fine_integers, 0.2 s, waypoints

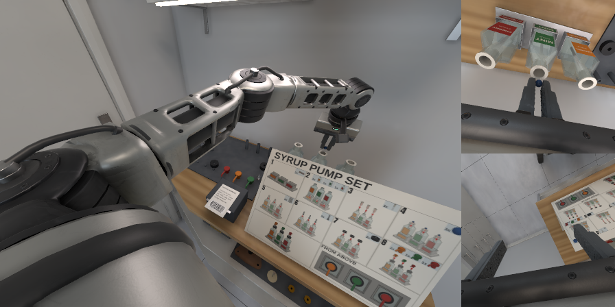R 371 -284 432, 0 0 -100, 0 100 0, 110. L 659 125 217, 29 5 -96, -17 99 0, 10. Base. Head 44 40. Camera 101 60 547, 55 54 -64, 70 -71 0
37084,-28370,43233,17,31410,-9,11000,65933,12507,21725,-2452,28334,345,1047,0,0,0,7757,6904

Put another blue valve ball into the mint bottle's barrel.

37078,-28366,43233,19,31411,-3,11000,65927,12510,21527,-2482,28327,364,780,1,-5,0,7729,6901
